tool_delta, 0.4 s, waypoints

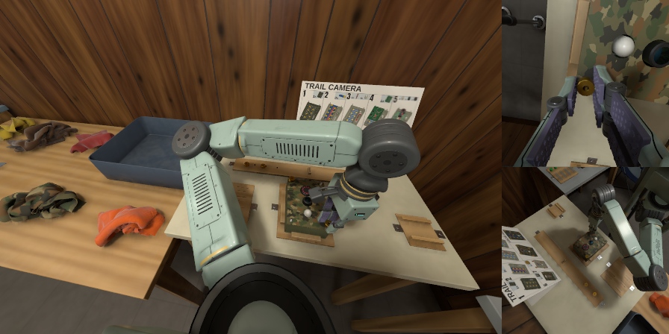R 203 406 198, 0 100 0, -2 0 100, 18. Base. Camera 489, 0 71 70, 100 0 0

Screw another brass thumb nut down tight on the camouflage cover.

R500500500500500462515 B500500500
